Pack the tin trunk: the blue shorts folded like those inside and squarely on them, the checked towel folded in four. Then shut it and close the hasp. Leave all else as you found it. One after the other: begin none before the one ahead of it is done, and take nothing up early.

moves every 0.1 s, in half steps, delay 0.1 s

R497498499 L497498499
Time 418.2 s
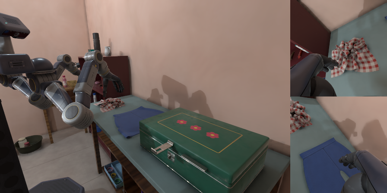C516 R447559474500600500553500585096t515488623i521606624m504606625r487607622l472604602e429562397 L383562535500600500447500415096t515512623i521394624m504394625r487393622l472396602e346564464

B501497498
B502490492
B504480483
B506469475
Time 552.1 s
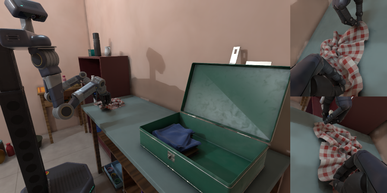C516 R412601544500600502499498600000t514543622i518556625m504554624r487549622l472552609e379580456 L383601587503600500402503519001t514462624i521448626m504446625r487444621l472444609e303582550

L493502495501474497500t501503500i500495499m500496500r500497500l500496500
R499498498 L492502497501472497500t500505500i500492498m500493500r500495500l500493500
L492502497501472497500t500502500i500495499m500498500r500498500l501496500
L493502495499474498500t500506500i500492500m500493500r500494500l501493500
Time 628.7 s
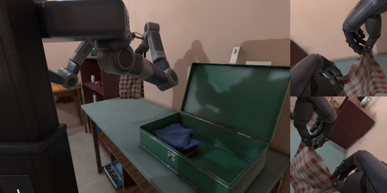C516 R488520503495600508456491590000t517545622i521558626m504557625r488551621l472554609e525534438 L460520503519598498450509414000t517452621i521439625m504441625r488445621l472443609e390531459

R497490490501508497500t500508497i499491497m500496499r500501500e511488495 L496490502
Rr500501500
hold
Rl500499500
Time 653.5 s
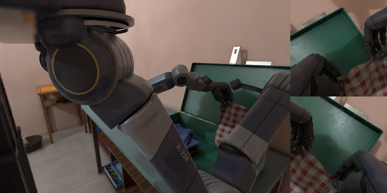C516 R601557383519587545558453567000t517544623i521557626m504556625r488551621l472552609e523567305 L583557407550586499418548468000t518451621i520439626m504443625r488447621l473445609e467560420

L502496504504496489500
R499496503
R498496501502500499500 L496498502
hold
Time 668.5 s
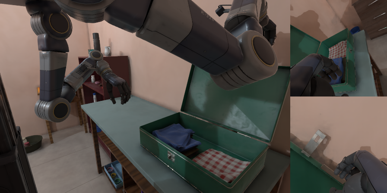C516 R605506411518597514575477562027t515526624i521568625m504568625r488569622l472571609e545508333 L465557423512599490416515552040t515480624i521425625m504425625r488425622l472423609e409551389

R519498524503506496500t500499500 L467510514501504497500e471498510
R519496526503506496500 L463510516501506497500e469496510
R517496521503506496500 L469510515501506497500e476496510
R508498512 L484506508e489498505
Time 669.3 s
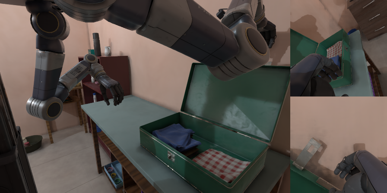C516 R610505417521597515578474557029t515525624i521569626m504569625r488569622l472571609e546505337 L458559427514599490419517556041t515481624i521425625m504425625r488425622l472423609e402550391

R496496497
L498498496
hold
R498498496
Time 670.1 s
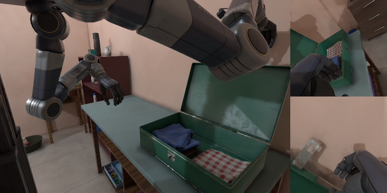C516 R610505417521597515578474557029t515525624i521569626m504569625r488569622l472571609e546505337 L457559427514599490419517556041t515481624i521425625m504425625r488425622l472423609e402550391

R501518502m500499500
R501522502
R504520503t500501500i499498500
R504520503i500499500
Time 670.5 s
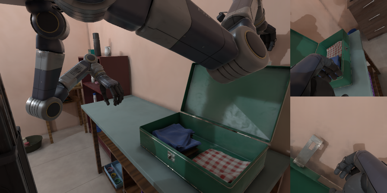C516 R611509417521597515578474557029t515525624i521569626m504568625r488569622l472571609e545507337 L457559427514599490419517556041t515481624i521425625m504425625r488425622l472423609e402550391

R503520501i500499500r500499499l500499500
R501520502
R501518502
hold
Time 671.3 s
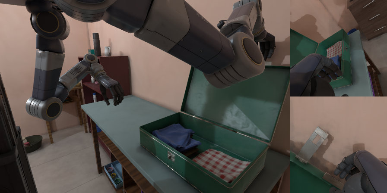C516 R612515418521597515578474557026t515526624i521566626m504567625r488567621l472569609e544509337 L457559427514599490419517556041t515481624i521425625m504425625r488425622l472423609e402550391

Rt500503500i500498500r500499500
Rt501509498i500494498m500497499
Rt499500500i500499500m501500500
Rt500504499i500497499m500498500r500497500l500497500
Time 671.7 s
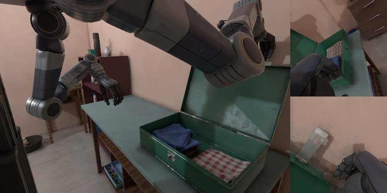C516 R612515418521597515578474557017t516532623i521562625m504565625r488565621l472567609e544509337 L457559427514599490419517556041t515481624i521425625m504425625r488425622l472423609e402550391

Rt499500501i500500501m500496501
Rt500502500i500499500m500499500
Rt500498501i500501501m500499500
Rt500501500i500499500m500499500r500496500l500496500
Rt500499500r500499500l500498500
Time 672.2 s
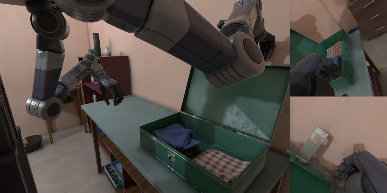C516 R612515418521597515578474557016t515532624i521562625m504564625r488562621l472564609e544509337 L457559427514599490419517556041t515481624i521425625m504425625r488425622l472423609e402550391

Rm500499500r500497500l501497500
Rt501506499i500496499m500499499
Rt500503501i500498500m500496500l500499500
Rt500504499i500498499m500499499r500497500l500497500
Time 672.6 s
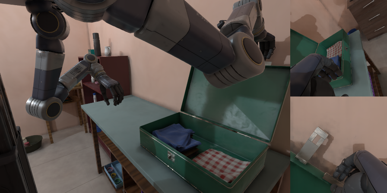C516 R612515418521597515578474557010t515535624i521559625m504560625r488559621l472561609e544509337 L457559427514599490419517556041t515481624i521425625m504425625r488425622l472423609e402550391

Rt501507497i499495498m500498499
Rt501511496i499493498m500498499r500499500
Rt501509496r500498499
Rt500507498i500493498m500497500l500499500
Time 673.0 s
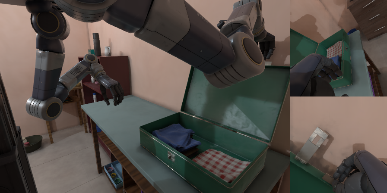C516 R612515418521596515578474557001t516543621i521558625m504559624r488557621l473558609e544509337 L457559427514599490419517556041t515481624i521425625m504425625r488425622l472423609e402550391

Ri500492497m500496499l500498500
Ri500491497
Rt501506498m500496499l500498500
hold
Rt501507498i499491497
Rl500499500
Ri499490497m501496498
Rt500508497m501495498l500499500
hold
Rm500495498
hold
Rt501507498i500491497
Rt500503499i500496499m500498499
Rt500499500i500501500m500501500r500501500
Rt500498500i499502500m500502500r500502500l500502500
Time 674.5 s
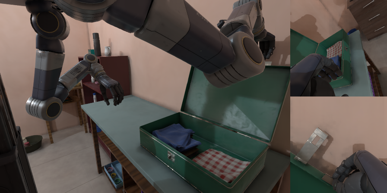C516 R612514418521596515578474557002t516542622i521559626m504559625r488557621l472554609e544509337 L457559427514599490419517556041t515481624i521425625m504425625r488425622l472423609e402550391

Rt500497500i500503500m500503500r500504500l500504500
Rt500496500m500503500r500504500l500504500
Rt500498500l500503500
Rm501500500
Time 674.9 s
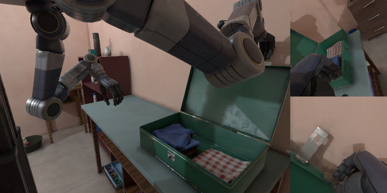C516 R612515418521597515578474557008t516539622i521561626m504562625r488561621l472558609e544509337 L457559427514599490419517556041t515481624i521425625m504425625r488425622l472423609e402550391

Rt500497501i500502500m501500500r500501500l500507500
R499498498499502503500t499495502m499500500r500501501
R499500498t499495502i500500499m499500500r500500501l500504500
R500502500497500504500
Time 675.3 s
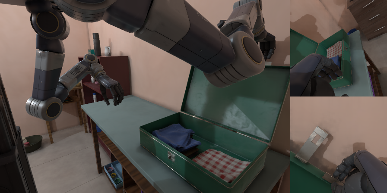C516 R612515418520597514579475557013t515534624i521562626m504562625r488562622l472565609e544508337 L457559427514599490419517556041t515481624i521425625m504425625r488425622l472423609e402550391

R502504499498500505500t500500501i500497500m500498500r500498500l500497500
R499500498t500502500i500499500m500499500r500497500l500496500
Rt500501500m500499500r500498500l500498500
Rt500504499i500498500m500499500l500499500
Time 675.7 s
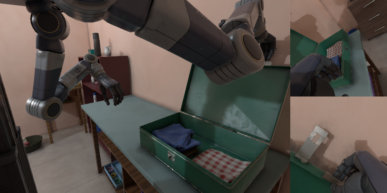C516 R612516418518597514579478557011t515535624i521560625m504561625r487560622l472561609e544507338 L457559427514599490419517556041t515481624i521425625m504425625r488425622l472423609e402550391

Rt501508497i500496499m500498499r500498499
Rt501513496i500493498m500497499
Rt501512496i500494498m500497499l500496500
Rt501511496i499493498m500497499r500497499
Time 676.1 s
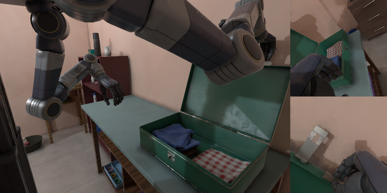C516 R612516418518597513579478557003t516541623i521558625m504559625r487560622l472560609e544507338 L457559427514599490419517556041t515481624i521425625m504425625r488425622l472423609e402550391

Rt501511496m500497499l500496500
Rm500496499
Rt501512496i500493497
Rr501497499
Ri500492497l501499500
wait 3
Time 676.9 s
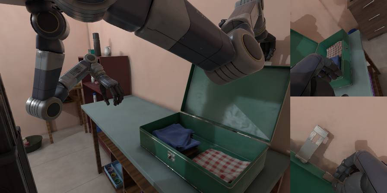C516 R612516418518598513579478557002t516541623i521557625m504558625r488560622l473555609e544507338 L457559427514599490419517556041t515481624i521425625m504425625r488425622l472423609e402550391

Re496504511
Re486512522
Re483514528
Re481514529
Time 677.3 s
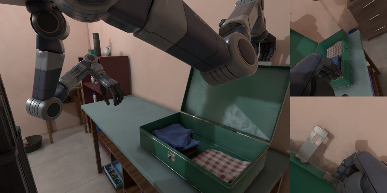C516 R612516418517598513579478557002t516541623i521557625m504558625r488560622l473555609e542509341 L457559427514599490419517556041t515481624i521425625m504425625r488425622l472423609e402550391

R496498497e485512523
R490496494501500497500e490514507
R482492486503502496500
R474490479505502496500
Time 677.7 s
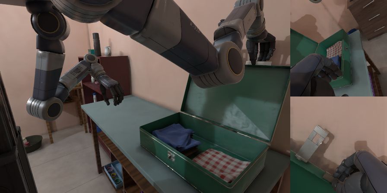C516 R610515417519597515579476556002t516541623i521557625m504558625r488560622l473555609e539513343 L458559427514599490419517556041t515481624i521425625m504425625r488425622l472423609e402550391

R468488476504500494500t501512495m501495498
R461488470503500492500
R455488467505500491500
R452490466507500492500
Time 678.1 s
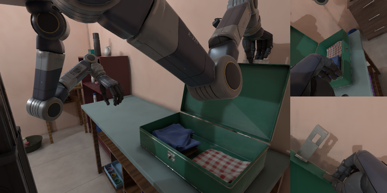C516 R603513411524596517578470555000t516542623i521557625m504558625r488560622l473555609e536521338 L457559427514599490419517556041t515481624i521425625m504425625r488425622l472423609e402550391

R452492466507500492500
R452494466507500492500
R452496466505500491500
R451498464505500491500
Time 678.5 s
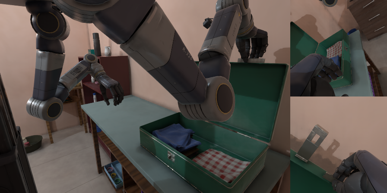C516 R592512403532592522575461553000t516542623i521556625m505557625r488559621l473555609e529530333 L457559427514599490419517556041t515481624i521425625m504425625r488425622l472423609e402550391

R449500465505500493500
R450502466505500493500
R452506466506500490500
R452508466506500490500
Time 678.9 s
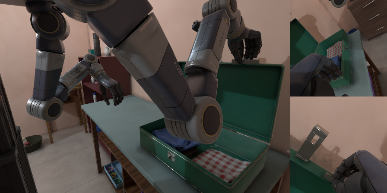C516 R583513396537589526573455552000t516542623i521556624m505557625r488559621l473555609e520539327 L458559427514599490419517556041t515481624i521425625m504425625r488425622l472423609e402550391

R452510466505500493500
R453512467505500493500
R453514467506500490500
R451518468508500489500
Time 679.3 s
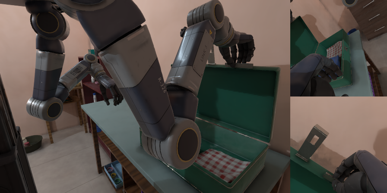C516 R572516388544584531569446549000t515542623i521556624m505557625r488558621l473555609e507547321 L458559427514599490419517556041t515481624i521425625m504425625r488425622l472423609e402550391

R451520468508500489500
R453522467507500488500
R454524469509500487500
R455526471509498487500
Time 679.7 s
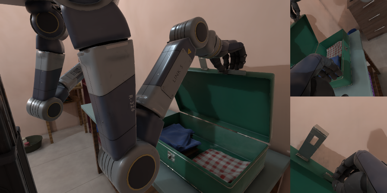C516 R564520382551578536564438545000t515542623i521556624m505557625r488558621l473555609e483552314 L458559427514599490419517556041t515481624i521425625m504425625r488425622l472423609e402550391

R455528471509498487500
R456530473509500487500t503513495i500494498
R456532475510500488500
R458534474512500488500
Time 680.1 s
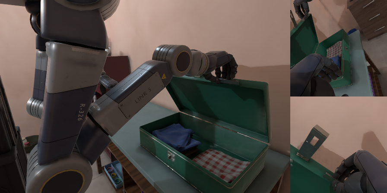C516 R555528375558569542557428540000t515541623i521556624m505557625r488558621l473555609e454548308 L458559427514599490419517556041t515481624i521425625m504425625r488425622l472423609e402550391

R459536476511500486500
R460540477509500487500
R462542476509498487500
R464544476509498487500
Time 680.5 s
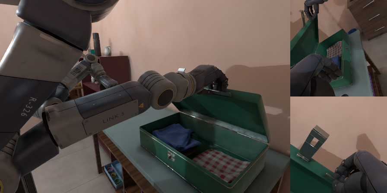C516 R548535370565561546550421535000t515541623i521556625m505557625r488558621l473555609e440537292 L458559427514599490419517556041t515481624i521425625m504425625r488425622l472423609e403550391

R465544479510500488500
R466546481510500488500i499494498r499500500l500499500
R468548480509500487500
R469548482509500487500
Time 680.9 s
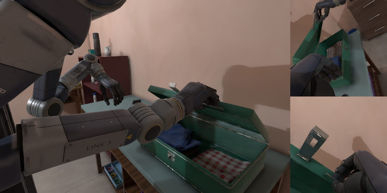C516 R541546365571550550540413529000t515541623i521556625m505557625r487558621l473555609e441530278 L458559427514599490419517556041t515481624i521425625m504425625r488425622l472423609e403550391

R472550483511500486500
R472552485511500486500
R475552485509500487500
R477552489509500487500t504514495r501499500e524514499
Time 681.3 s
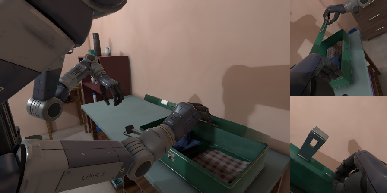C516 R536558361576538553531407522000t515541623i521556625m505557625r487558621l473554609e444530275 L458559427514599490419517556041t515481624i521425625m504425625r488425622l472423609e403550391

R479554488511498486500
R480556490511498486500
R483554493509500487500
R487544495508500489500
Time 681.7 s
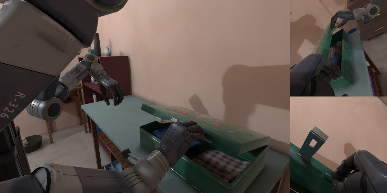C516 R533568359579527556522404515000t516542623i521556625m505557625r488557621l473554609e450535278 L458559427514599491419517556041t515481624i521425625m504425625r488425622l472423609e402550391

R488534497505500493500
R490526498504500494500
R494518501
R496508502502498499500
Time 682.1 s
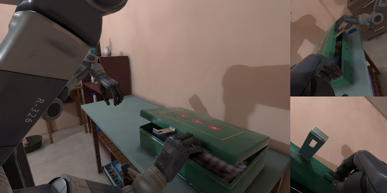C516 R532574358580521556517402512000t516542623i521556625m505557625r488557621l473554609e452539281 L458559427514599490419517556041t515481624i521425625m504425625r488425622l472423609e402550391

R496500502
hold
hold
R494512501503500496500
R493526499504500494500
